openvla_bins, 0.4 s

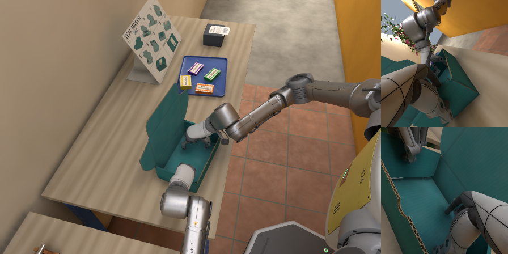R 23 84 1133, 2 53 85, -100 3 1, 50, tips 11 7 134, 17 100 135, 7 47 80, -11 44 71. L -29 196 999, -20 30 93, -40 84 -36, 5, tips 18 -37 121, 18 -67 123, 7 -50 67, -11 -46 60. Base. Camera 957, -3 -62 -78

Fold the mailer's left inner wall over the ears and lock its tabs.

128 128 128 128 128 128 120 128 128 128 128 125 128 128 128 128 128 128 128 129 136 136 102 119 136 0 128 127 127 128 128 128 128 128 128 128 128 128 128 128 128
